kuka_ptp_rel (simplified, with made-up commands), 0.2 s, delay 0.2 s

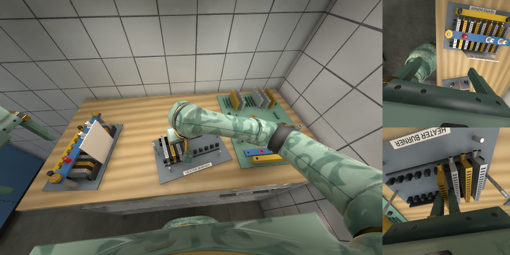R joints 63 14 -72 115 91 -132 -61, 421 -2 83, 30 7 -95, -23 97 0, 11. L joints 63 85 -31 139 157 -136 6, 301 343 248, 1 0 -100, 98 -18 1, 110. Torso joints 308. Base. Camera 152 -7 516, 61 -6 -79, -10 -100 0

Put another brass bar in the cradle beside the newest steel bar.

R: PTP_REL {A1 -1.87, A2 -0.30, A3 0.58, A4 -0.57, A5 -2.04, A6 0.23, A7 -1.37}
R: GRIP(0.0)
L: PTP_REL {A1 -0.14, A2 0.07, A3 0.02, A4 -0.01, A5 -0.19, A6 0.18, A7 -0.21}
